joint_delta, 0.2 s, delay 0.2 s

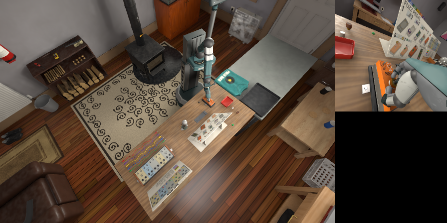R joints 19 26 130 -14 12, 522 -132 55, 6 11 -99, 88 -47 0, 15, tips 17 26 106, 19 69 107, 6 44 74. Torso joints 640. Base. Camera 1134 -807 1551, -41 12 -90, 42 90 -7

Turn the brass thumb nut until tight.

R498503508489501505t499497501i497502501m500500500 B500500500
